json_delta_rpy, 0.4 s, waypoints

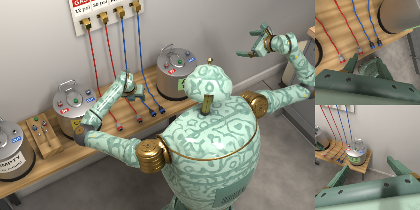R 344 -385 467, 81 20 -55, 40 -87 27, 110. L 504 87 194, 13 -33 -93, -61 -77 19, 54. Base. Camera -499 566 1591, 52 -31 -79, -50 -86 1

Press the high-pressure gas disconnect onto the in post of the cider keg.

{"right": {"position": {"x": 0.1, "y": 0.0, "z": 0.0}}, "left": {"position": {"x": 13.5, "y": -4.7, "z": -52.8}, "rotation": {"roll": 13.8, "pitch": 9.6, "yaw": 19.5}}, "base": {"forward": -0.1, "left": 0.1, "turn_left": 0.0}}
